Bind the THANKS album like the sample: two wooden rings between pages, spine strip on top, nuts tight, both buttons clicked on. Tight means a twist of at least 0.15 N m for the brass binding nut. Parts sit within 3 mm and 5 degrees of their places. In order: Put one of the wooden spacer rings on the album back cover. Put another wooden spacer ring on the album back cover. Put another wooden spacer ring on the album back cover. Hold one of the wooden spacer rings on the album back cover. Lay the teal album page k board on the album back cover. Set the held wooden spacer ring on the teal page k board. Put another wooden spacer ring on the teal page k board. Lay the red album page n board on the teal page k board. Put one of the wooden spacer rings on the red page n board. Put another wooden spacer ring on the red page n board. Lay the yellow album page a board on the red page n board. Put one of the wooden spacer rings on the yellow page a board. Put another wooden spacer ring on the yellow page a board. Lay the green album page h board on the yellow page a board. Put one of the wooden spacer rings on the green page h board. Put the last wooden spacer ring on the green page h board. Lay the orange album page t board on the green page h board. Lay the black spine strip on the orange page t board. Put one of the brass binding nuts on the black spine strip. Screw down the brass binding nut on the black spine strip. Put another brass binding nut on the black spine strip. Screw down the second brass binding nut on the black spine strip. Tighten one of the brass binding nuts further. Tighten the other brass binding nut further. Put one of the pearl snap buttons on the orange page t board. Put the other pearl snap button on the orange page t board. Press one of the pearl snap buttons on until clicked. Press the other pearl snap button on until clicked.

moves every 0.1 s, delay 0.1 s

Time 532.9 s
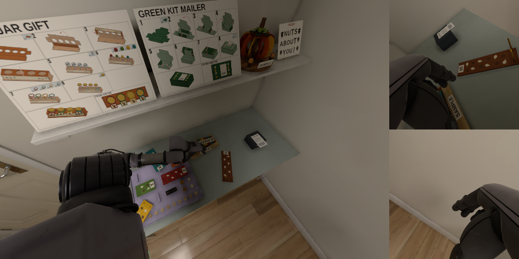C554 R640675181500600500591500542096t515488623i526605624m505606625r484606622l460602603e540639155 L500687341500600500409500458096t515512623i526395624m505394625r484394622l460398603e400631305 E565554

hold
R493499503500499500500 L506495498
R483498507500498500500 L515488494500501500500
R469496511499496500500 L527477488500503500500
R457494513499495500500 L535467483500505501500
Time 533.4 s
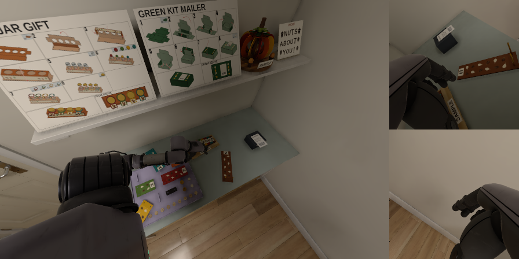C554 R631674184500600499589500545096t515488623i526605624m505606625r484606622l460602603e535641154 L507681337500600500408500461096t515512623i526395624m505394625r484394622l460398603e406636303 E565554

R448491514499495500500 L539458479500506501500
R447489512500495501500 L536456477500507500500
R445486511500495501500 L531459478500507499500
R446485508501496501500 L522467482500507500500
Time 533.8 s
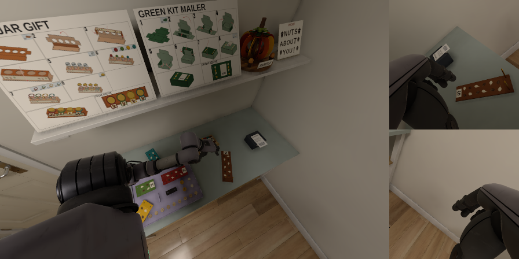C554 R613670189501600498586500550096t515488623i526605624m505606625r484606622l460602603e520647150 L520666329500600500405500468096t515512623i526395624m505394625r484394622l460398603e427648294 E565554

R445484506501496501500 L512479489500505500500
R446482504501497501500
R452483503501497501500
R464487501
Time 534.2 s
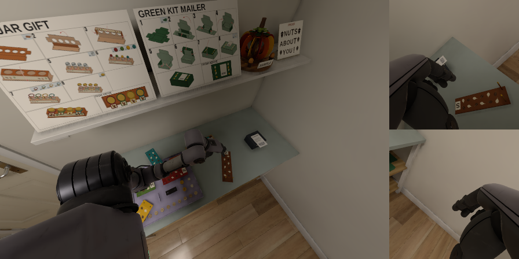C554 R591663191501600500584499554096t515488623i526605624m505606625r484606622l460602603e505650146 L523660327500600500404500473096t515512623i526395624m505394625r484394622l460398603e434650292 E565554

R478491500 L501500500
R490496500
hold
hold
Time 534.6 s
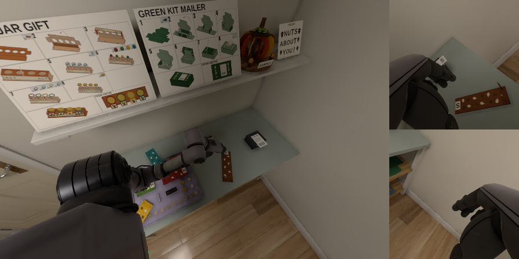C554 R586660191500600500584500555096t515488623i526605624m505606625r484606622l460602603e501650146 L523660327500600500404500472096t515512623i526395624m505394625r484394622l460398603e434650292 E565554

hold
R500502500 L500502500
R500506500e501505497 L500506500e499506501
R500512500e502512497 L499512500e500513502
R500519500e502519498 L500519500e500520502
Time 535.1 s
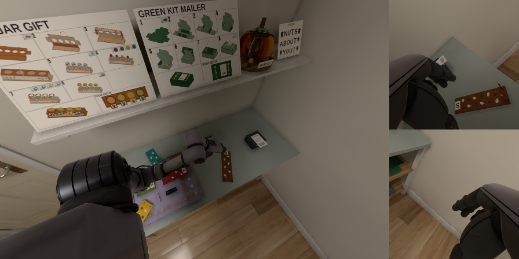C554 R586662191500600500584500555096t515488623i526605624m505606625r484606622l460602603e502652145 L523662327500600500404500472096t515512623i526395624m505394625r484394622l460398603e434652292 E565554

R500524500e500522500 L500524500e500522500
R500529500e497523500 L500529500e499523497
R500526500e498522500 L500526500e499522498
R500524500e499522500 L500524500e500522499
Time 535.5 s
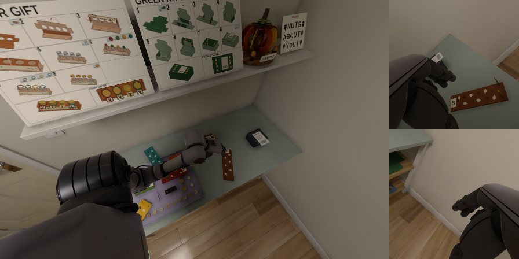C553 R586665191500600500583500556096t515488623i526605624m505606625r484606622l460602603e502654145 L522665326500600500404500471096t515512623i526395624m505394625r484394622l460398603e433653290 E565554

R500522500e500522500 L500522500e500522500
R500521500e501522499 L500521500e500522501
R500521500e501522499 L500521500e501522501
R500522500e501522499 L500521500e501522501
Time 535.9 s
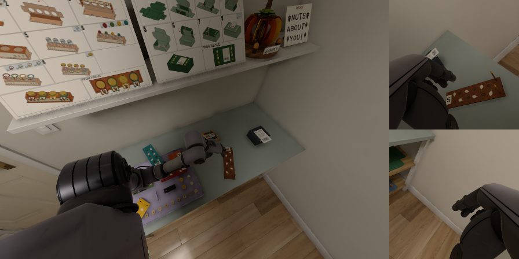C554 R589667188500600500584500554096t515488623i526605624m505606625r484606622l460602603e504656143 L528667324500600500404500473096t515512623i526395624m505394625r484394622l460398603e438656290 E565554

R500522500e501522500 L500522500e500522501
R500522500e501522500 L500522500e500522501
R500522501e501522500 L500522500e500522500
R500523500e501523500 L500523500e501523500
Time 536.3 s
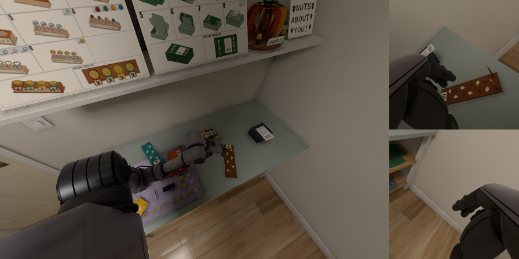C553 R590667191500600500584500555096t515488623i526605624m505606625r484606622l460602603e505656146 L528667328500600500404500473096t515512623i526395624m505394625r484394622l460398603e438656293 E565554

R500523500e500522499 L500523500e500523500
R500522500e501522499 L500523500e500522500
R500520500e501522499 L500520500e501522501
R500516500e504522499 L500516500e502522504
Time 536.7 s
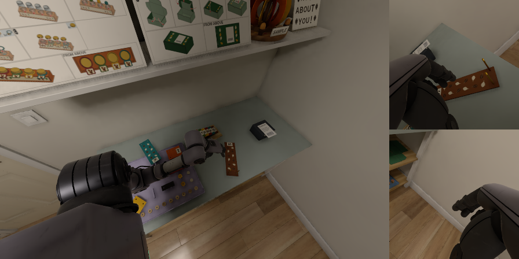C553 R588667189500600500584500555096t515488623i526605624m505606625r484606622l460602603e503656144 L525668325500600500404500473096t515512623i526395624m505394625r484394622l460398603e435655291 E565554

R500509500e504514499 L500509500e502515504
hold
L500500500
R500501500
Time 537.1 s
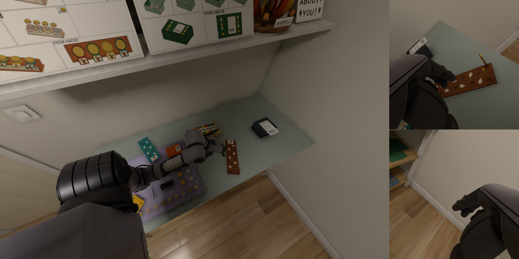C553 R590664191500600500583500555096t515488623i526605624m505606625r484606622l460602603e506654145 L526664327500600500404500472096t515512623i526395624m505394625r484394622l460398603e437654292 E565554

hold
hold
B499498502
B494491508
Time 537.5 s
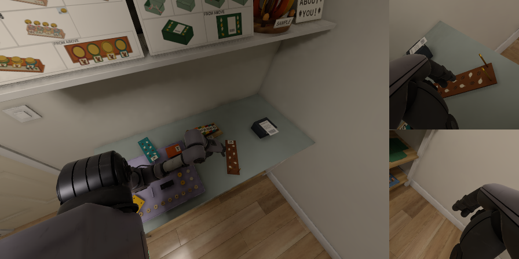C553 R590665191500600500583500555096t515488623i526605624m505606625r484606622l460602603e506654145 L526664327500600500404500471096t515512623i526395624m505394625r484394622l460398603e437654292 E565554

B487478519
B480465530
B474454540
B470447545
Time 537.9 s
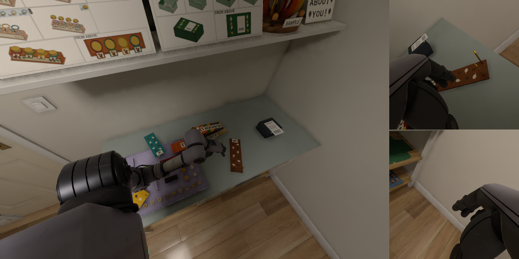C553 R584664191500600500583500556096t515488623i526605624m505606625r484606622l460602603e501654144 L519664326500600500404500470096t515512623i526395624m505394625r484394622l460398603e430653290 E565554

B468444548
B469445547
B472449544
B476457537
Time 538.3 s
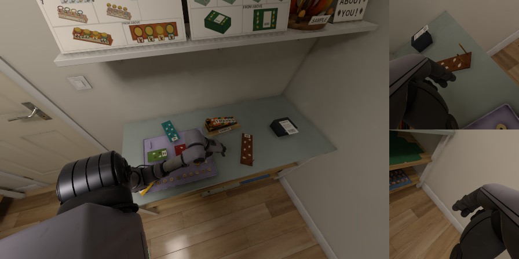C554 R588666192500600500581500559096t515488623i526605624m505606625r484606622l460602603e506656145 L519667325500600500405500468096t515512623i526395624m505394625r484394622l460398603e433656290 E565554

B483470526
B490482516
hold
hold
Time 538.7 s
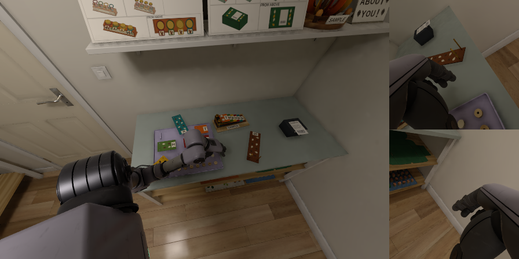C553 R589662189500600500583500556096t515488623i526605624m505606625r484606622l460602603e505651143 L524662324500600500404500471096t515512623i526395624m505394625r484394622l460398603e435651289 E565554

hold
hold
hold
hold
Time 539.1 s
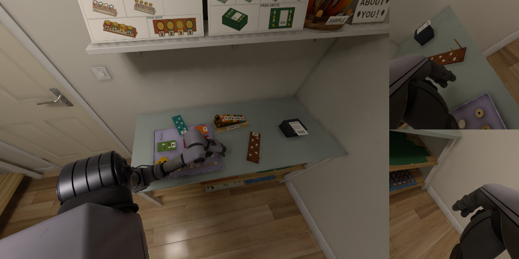C553 R588662189500600500583500555096t515488623i526605624m505606625r484606622l460602603e505651143 L525662324500600500404500472096t515512623i526395624m505394625r484394622l460398603e436651290 E565554

hold
hold
Lm500512501r501507501l500501500
Lm500543488r503533498l504518506
Li500501500m500558464r505561474l510548499
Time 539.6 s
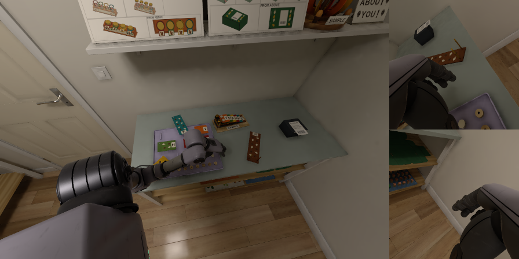C553 R588662189500600500583500555096t515488623i526605624m505606625r484606622l460602603e505651143 L525662325500600500404500472096t515512623i526395624m505401626r484398622l461400604e436651290 E565554

Lm500544455r504554453l512561473
Lm500520466r502529450l508542454
Lm500505485r500507470l502516459
Lm500502493r500501489
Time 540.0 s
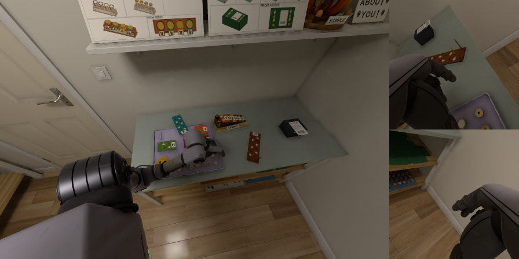C553 R588662189500600500583500555096t515488623i526605624m505606625r484606622l460602603e505651143 L525662325500600500404500472071t515512623i526396624m505456580r489460573l473463571e436651290 E565554

Lm500500495r500500496
L500503500500502500500t500497501i499507501l500500498
L500510501500507500500t500494501i499511501
L499518502500514500500t500491501i499512501
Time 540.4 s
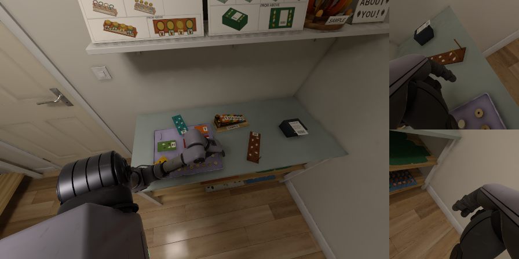C553 R588662189500600500583500555096t515488623i526605624m505606625r484606622l460602603e505651143 L525662325500600500404500473068t515511623i525400625m505456574r489460566l473463560e434650291 E565554

L499526503500521500500t500490501i499511497
L499531503500525500500t500490499i499510492
L499535503499527500500t500489494i499510488
L499535503499527500500t500489489i499509487
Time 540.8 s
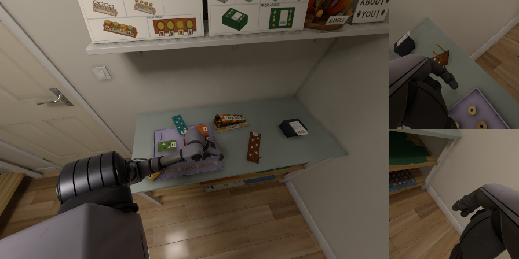C553 R588662189500600500583500555096t515488623i526605624m505606625r484606622l460602603e505651143 L524673326500600501400500503047t515498624i524416620m505456574r489460566l473463559e428646300 E565554

L499532503500526499500t500489486i499509492
L499528502500522499500t500490489i499510496
L499524501500515500500t500490494i499509499
L500519501500509500500t500490498i499505500
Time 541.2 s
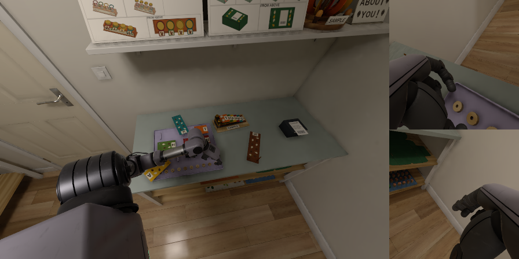C553 R588662189500600500583500555096t515488623i526605624m505606625r484606622l460602603e505651143 L524687327500600500407500538024t515482609i523430610m505456574r489460566l473463559e430645304 E565554

L500509500t500497499i499505499
L500503500500501500500t501490497i499512495m500500498r500500498l500499498
Lt500501500i500500501m500501500r500501500l500499500
Lt500499501i500496502m500500501r500500501l500500501
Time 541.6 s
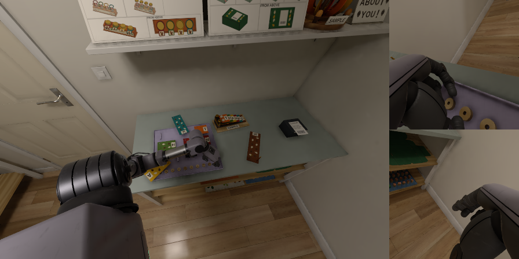C553 R588662189500600500583500555096t515488623i526605624m505606625r484606622l460602603e505651143 L524690327500600500409500541010t516473607i522439607m505457573r489460565l473462558e431645303 E565554

Lm500500501r500500501
L500501500i500498500
L500511501
L501521501
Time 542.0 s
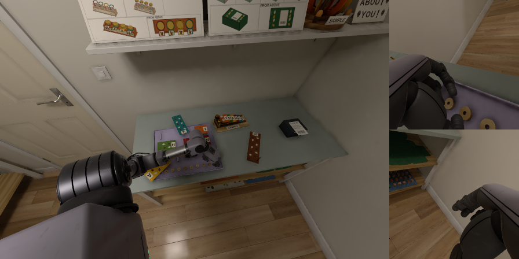C553 R588662189500600500583500555096t515488623i526605624m505606625r484606622l460602603e505651143 L524690327500600500409500541015t516475609i523433610m505457574r489460566l473463560e431646303 E565554

L501523501
L500517500
L500508501
L500503500
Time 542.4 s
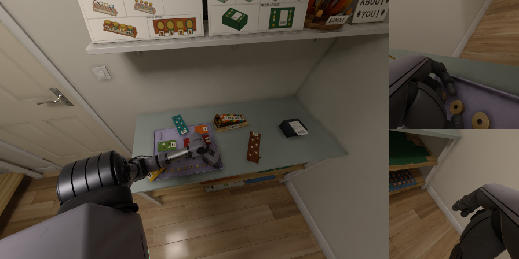C553 R588662189500600500583500555096t515488623i526605624m505606625r484606622l460602603e505651143 L524698327500600500409500541015t516475608i523433609m505457574r489460566l473463560e433647300 E565554

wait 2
Lt500497500i500503500
L500500500t500495500i500505500
hold
Li500505500
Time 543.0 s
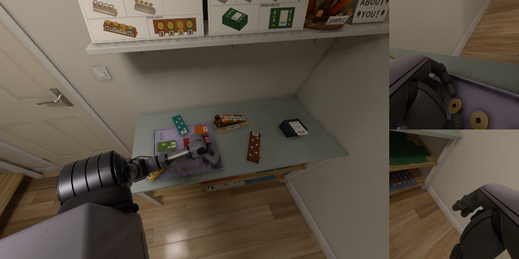C553 R588662189500600500583500555096t515488623i526605624m505606625r484606622l460602603e505651143 L524698327500600500409500541010t516472608i522436609m505457574r489460566l473463560e433647300 E565554

Li500504500
Lt500501499i500501499l500500499
Lt500498498i500502498m500500497r500500497l500500497
hold
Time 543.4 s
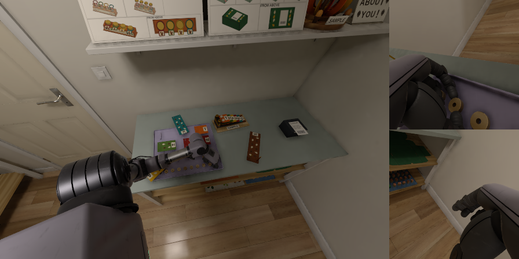C553 R588662189500600500583500555096t515488623i526605624m505606625r484606622l460602603e505651143 L524698327500600500409500541009t516472608i522439609m505457574r489460566l473463559e433647300 E565554

Lt500496499i500504499m500500497r500500497l500500497
Lm500500497r500500497l500500498
Lm500500497r500500497l500500498
Lt501496500i500504499m500500497r500500497l500500498
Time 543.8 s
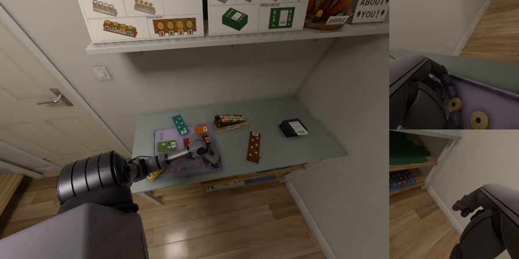C553 R588662189500600500583500555096t515488623i526605624m505606625r484606622l460602603e505651143 L524698327500600500409500541007t515470607i522440609m505456570r489460562l473463556e433647300 E565554

Lm500500497r500499497l500499498
Lt501496499m500500497l500499498
L500499500
L500494500i500504498m500499498r500499499l500499499
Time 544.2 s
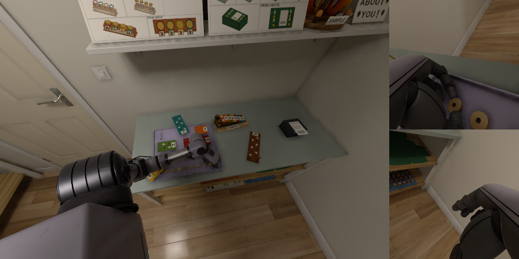C553 R588662189500600500583500555096t515488623i526605624m505606625r484606622l460602603e505651143 L524698327500600500409500541007t515470608i522440609m505456566r488459558l473462553e433647300 E565554

L502487500500499500500
L513481502500495500500
L528479505500491500500
L546479507500486500500
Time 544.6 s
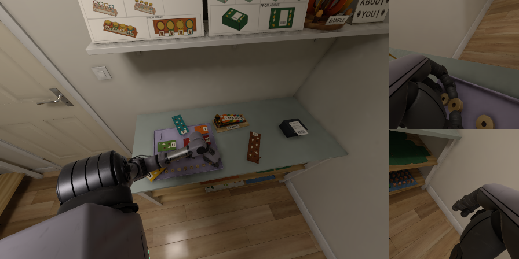C553 R588662189500600500583500555096t515488623i526605624m505606625r484606622l460602603e505651143 L527693328500600500407500537007t515470608i522440609m505455565r488458558l473461553e437648300 E565554

L557481509500482500500
L562483509500479500500
L562484510500479500500
L562483510501479500500
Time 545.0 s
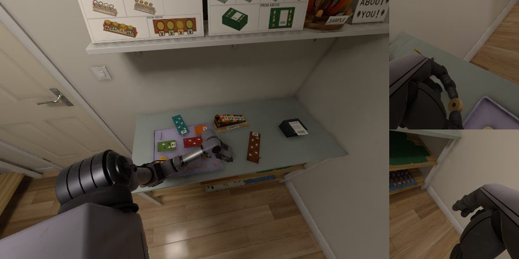C553 R588662189500600500583500555096t515488623i526605624m505606625r484606622l460602603e505651143 L550685332500600499401500512007t515470608i522440609m505455565r488458558l473461553e463650293 E565554

L562483510501480500500
L563483509501479500500
L560484509501480500500
L547487507501485500500
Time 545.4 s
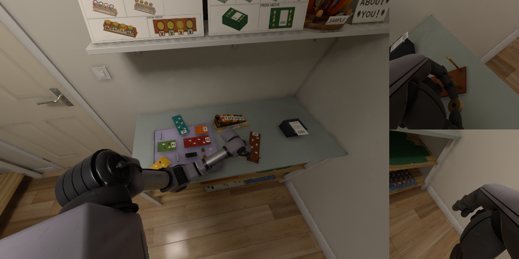C553 R589662189500600500583500555096t515488623i526605624m505606625r484606622l460602603e505651143 L575678336500600499401500483007t515470608i522440609m505455565r488458558l473461553e489642288 E565554

L533491505501489500500
L519496503501493499500
L511498502501496499500
L505499501
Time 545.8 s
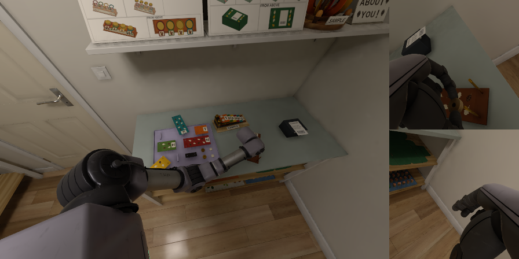C553 R588662189500600500583500555096t515488623i526605624m505606625r484606622l460602603e505651143 L587675338500600500405500469007t515470608i522440609m505455565r488458558l473461553e498637288 E565554

hold
hold
hold
hold
L500509500
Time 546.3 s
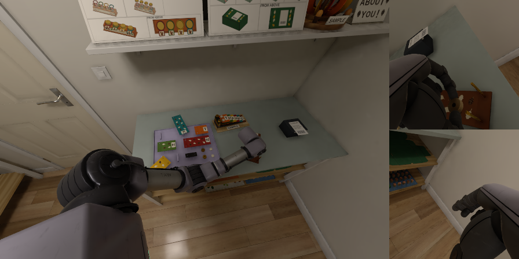C553 R588662189500600500583500555096t515488623i526605624m505606625r484606622l460602603e505651143 L588675338500600500405500469007t515470608i522440609m505455565r488458558l473461553e498637288 E565554

L500518500
L500520500
L500515500
L500511501
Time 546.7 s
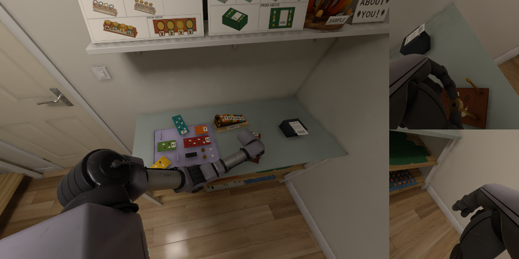C553 R588662189500600500583500555096t515488623i526605624m505606625r484606622l460602603e505651143 L588681338500600500405500469007t515470608i522440609m505455565r488458558l473461553e498637287 E565554

L500513500
L500519500
L500527500
L500528500
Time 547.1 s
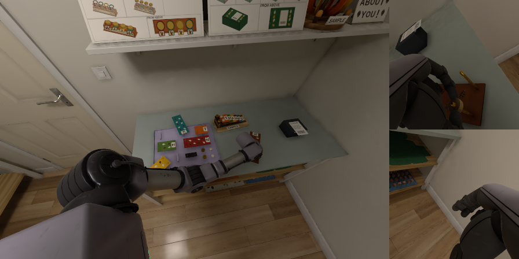C553 R588662189500600500583500555096t515488623i526605624m505606625r484606622l460602603e505651143 L588687338500600500405500469007t515470608i522440609m505455565r488458558l473461553e498637288 E565554

L500527500
L500519500
L500513500
L500506500
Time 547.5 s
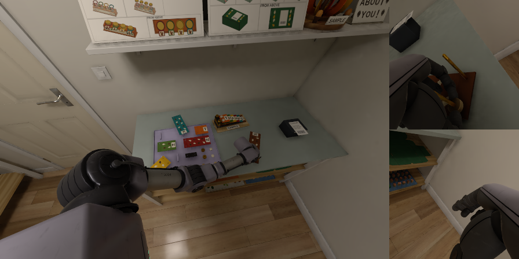C553 R588662189500600500583500555096t515488623i526605624m505606625r484606622l460602603e505651143 L588697338500600500405500469007t515470608i522440609m505455565r488458558l473461553e498637288 E565554

hold
hold
Li500503499
Lt501499500i500501500
L500499500t500501500i500499500
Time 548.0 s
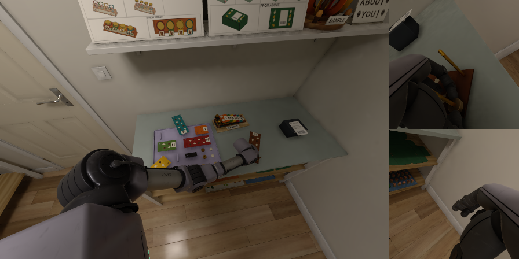C553 R588662189500600500583500555096t515488623i526605624m505606625r484606622l460602603e505651143 L588698338500600500405500469007t515470608i522440609m505455565r488458558l473461553e498637288 E565554

hold
Lt500501500
Lt500501500i500499500
L500500500t500503500i500497500
